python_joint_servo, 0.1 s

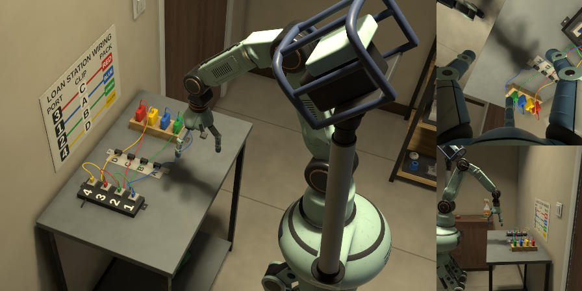R joints 10 13 116 3 44 -14, 404 -66 183, 1 1 -100, 100 5 1, 131, tips 0 -71 148, 65 37 147, -65 38 147. Torso joints 290. Base. Camera -50 1118 1435, 22 -68 -70, -93 -36 5
arm.servo_j([0.167, 0.223, 2.033, 0.044, 0.762, -0.251])
arm.gripper.move(0.131)
arm.move_thumb(0.000, -0.071, 0.148)
arm.move_index(0.065, 0.037, 0.147)
arm.move_middle(-0.065, 0.038, 0.147)
torso.move(0.290)
base.move(0.000, 0.000, 0.000)

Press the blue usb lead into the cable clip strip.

arm.servo_j([0.189, 0.084, 2.146, 0.044, 0.797, -0.272])
arm.gripper.move(0.142)
arm.move_thumb(0.000, -0.081, 0.147)
arm.move_index(0.071, 0.041, 0.147)
arm.move_middle(-0.071, 0.041, 0.147)
